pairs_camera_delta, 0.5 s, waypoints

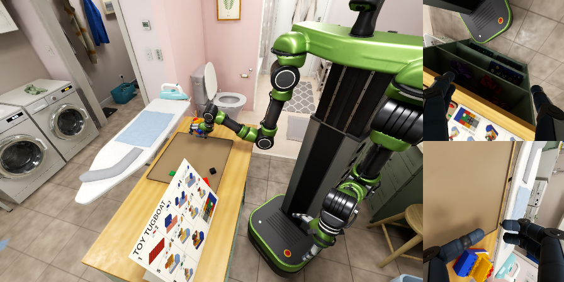R -115 -41 1237, -71 37 60, -70 -51 -51, 27, tips 0 -23 129, 12 21 131, -12 22 131. L 345 364 738, -19 50 84, -4 85 -52, 126, tips 0 75 145, 12 -74 147, -12 -74 147. Base. Camera 880, -6 -76 -65

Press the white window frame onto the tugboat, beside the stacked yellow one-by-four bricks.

R: position x=-5 y=+52 z=-46 rotation rx=-41.7 ry=+19.4 rz=+20.9 grip=+1 thumb thumb_x=+0 thumb_y=+1 thumb_z=+0 index index_x=+0 index_y=+0 index_z=+0 middle middle_x=+0 middle_y=-1 middle_z=+0 | L: position x=+0 y=+0 z=+0 | base forward=+0 left=+0 turn_left=+0.0
